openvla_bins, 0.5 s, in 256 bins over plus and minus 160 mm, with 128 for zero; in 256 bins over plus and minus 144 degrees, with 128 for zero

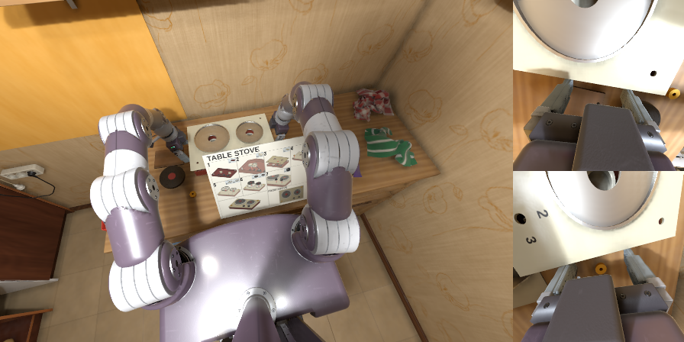R 86 -180 959, -19 34 92, -20 -93 30, 90. L -325 -92 908, 19 42 89, 23 86 -45, 90. Base. Camera 827, 0 -47 -88

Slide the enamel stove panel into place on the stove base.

128 131 135 128 128 128 244 128 131 134 128 128 128 245 128 128 128
